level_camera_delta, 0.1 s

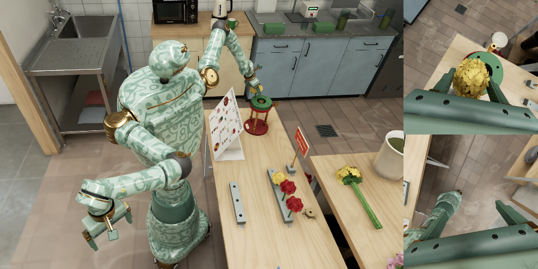R -256 805 393, 0 100 0, -70 0 -72, 110. L 372 1017 1465, 46 87 18, 36 1 -93, 68. Base. Camera 2118, 1 70 72, 100 -2 0

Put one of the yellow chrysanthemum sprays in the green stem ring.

R500500500 L500516501500500500498 B500500500
